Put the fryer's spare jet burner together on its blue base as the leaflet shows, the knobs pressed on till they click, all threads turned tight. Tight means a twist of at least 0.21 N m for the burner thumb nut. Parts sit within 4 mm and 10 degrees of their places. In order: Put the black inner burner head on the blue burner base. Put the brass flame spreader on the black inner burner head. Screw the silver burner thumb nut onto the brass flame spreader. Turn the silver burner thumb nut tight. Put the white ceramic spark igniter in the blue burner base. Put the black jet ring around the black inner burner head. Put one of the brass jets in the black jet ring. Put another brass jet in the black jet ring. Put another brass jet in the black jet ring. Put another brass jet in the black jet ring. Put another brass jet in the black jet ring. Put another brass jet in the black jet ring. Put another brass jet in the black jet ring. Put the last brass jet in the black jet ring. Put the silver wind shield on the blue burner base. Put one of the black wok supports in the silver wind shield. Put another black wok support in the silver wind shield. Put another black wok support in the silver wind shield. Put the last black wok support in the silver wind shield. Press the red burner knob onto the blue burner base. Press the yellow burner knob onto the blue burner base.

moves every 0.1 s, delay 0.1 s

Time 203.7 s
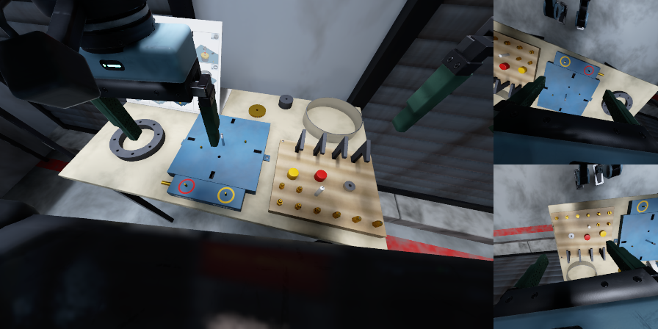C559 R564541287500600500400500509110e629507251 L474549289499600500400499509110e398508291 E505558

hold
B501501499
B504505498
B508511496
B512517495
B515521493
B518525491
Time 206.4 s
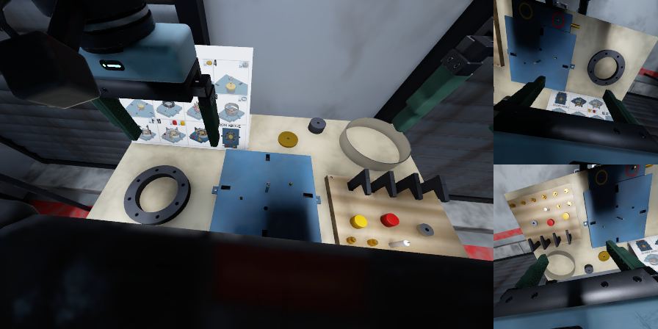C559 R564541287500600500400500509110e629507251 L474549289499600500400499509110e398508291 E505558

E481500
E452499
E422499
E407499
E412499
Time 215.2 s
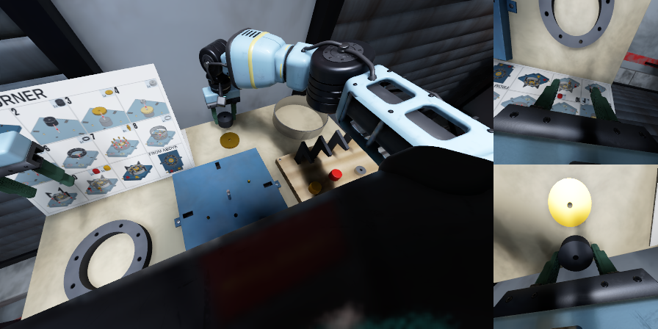C558 R480611364499600499406499465057e545542325 L398582284499600499407499463060e367534214 E478558

R505483455
R506485453500500499500e526483503
R506485452e519484502
R505485451e516486501
R505485451e514488500
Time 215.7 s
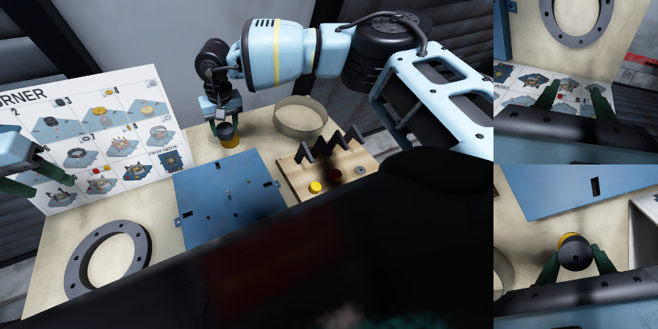C558 R483602339500600499406500465057e558534326 L398582284500600499407499463060e367534214 E478558

R506485451e511486499
R505484452
R505486451500500500500
R504486452
R505486452
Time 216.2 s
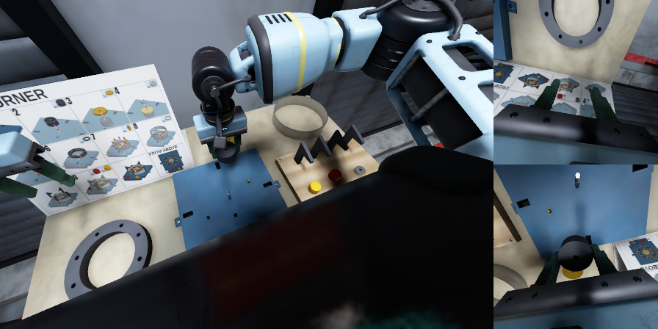C558 R486595313500600500406500465057e562528326 L398583284499600499407499463060e367534215 E478558

R505487451
R505488452e490488497 Le500499500
R504498463e489494498
R502509477e491502500
R501510489e494504500
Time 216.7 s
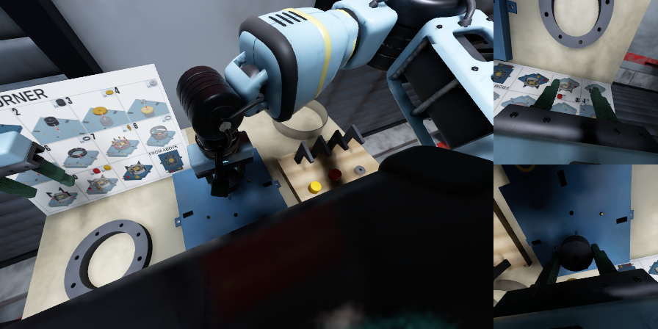C558 R489594292500600499406500465057e558525325 L398582284499600499407499463060e367533215 E478558

R500504496e498501500
hold
hold
hold
R499499499500498500500
R499500498500497500500
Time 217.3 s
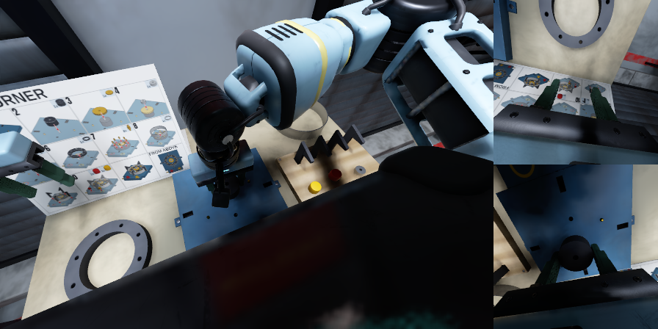C558 R489595291500600499407499464057e557525325 L398582284499600499407499463060e367533214 E478558

R499502498
R499503499
R500504499
R500505500
R500505500
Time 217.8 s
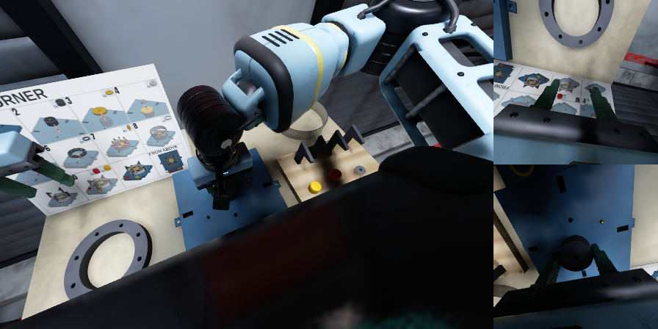C558 R488597290500600499407499462057e556527325 L398582284499600499407499463060e367533214 E478558

R500504500
R500504500
R500504500
R500504500
R500504500
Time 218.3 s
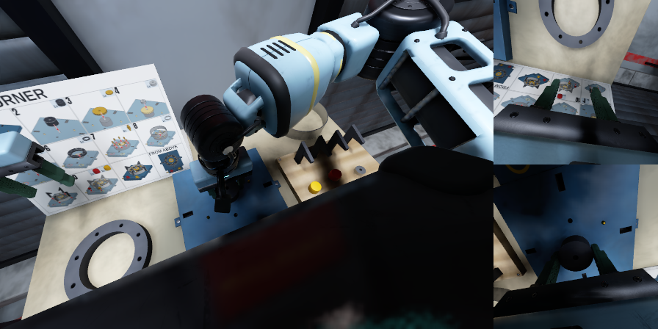C558 R488600290500600499407499462057e556529326 L398582284499600499407499463060e367533214 E478558

R500505500
R500499500
hold
hold
hold
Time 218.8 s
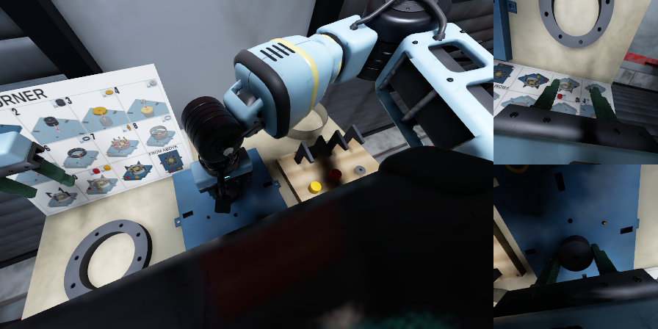C558 R488600290500600499407499462057e556529326 L398582284499600499407499463060e367533214 E478558

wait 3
R500498500
R500496499
hold
hold
R500500500
R500502500
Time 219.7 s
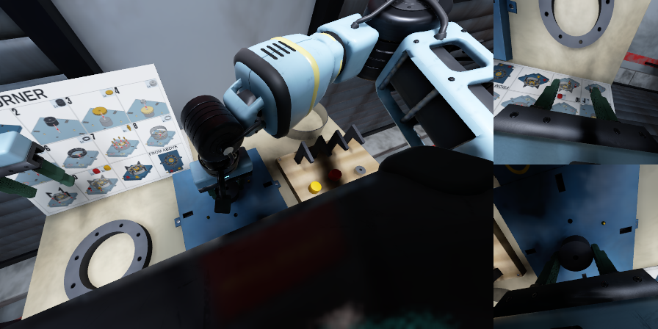C558 R488599290500600499407499462057e556529326 L398582284499600499407499463060e367533214 E478558

R500504500
R500505500
R500505500
R500504500
R500504500
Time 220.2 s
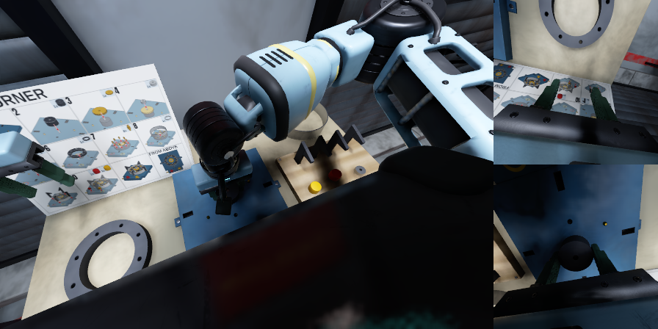C558 R488602290500600499407499462057e555531326 L398582284499600499407499463060e367533214 E478558

R500504500
R500505500
R500505500
R500504500
R500504500
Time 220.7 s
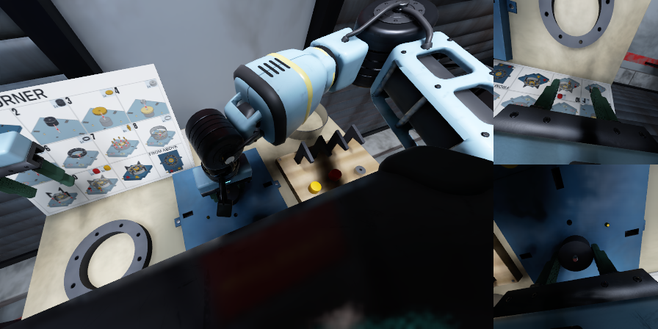C558 R488606290500600499407499462057e555533326 L398582284499600499407499463060e367533214 E478558

R500504500
R500504500
R500504500
R500505500
R500505500
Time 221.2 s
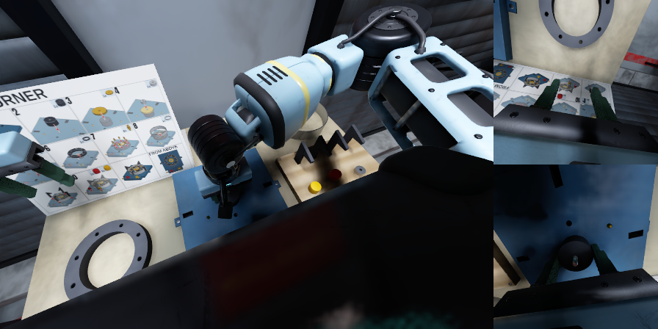C558 R488609290500600499407499462057e555535326 L398582284499600499407499463060e367533214 E478558

R500503500
hold
hold
R500501500501500500538
hold
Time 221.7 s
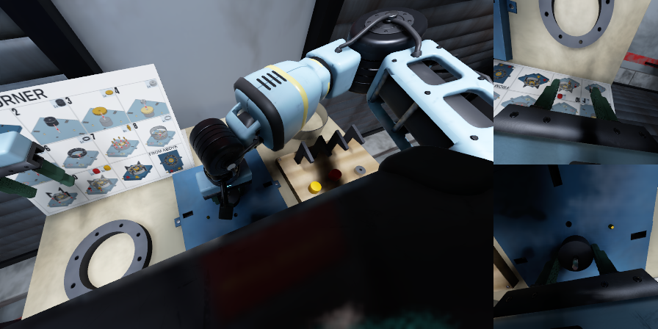C558 R488610290500600499407499462066e555535326 L398582284499600499407499463060e367533214 E478558

hold
hold
hold
hold
R500497501
R500484504
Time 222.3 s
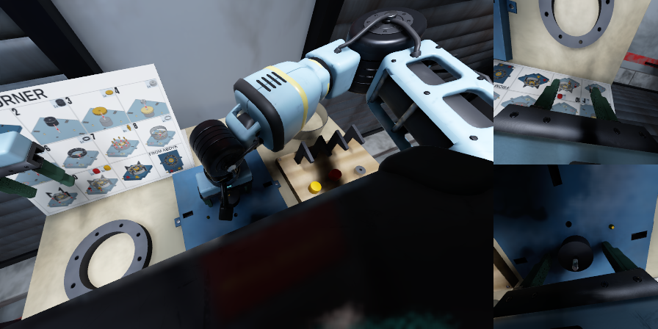C558 R488610290500600500407500462095e554535326 L398582284499600499407499463060e367533214 E478558

R499473510
R498478526e513486500
R497490541e513493500
R497502548e512503501
R497508549e508507501
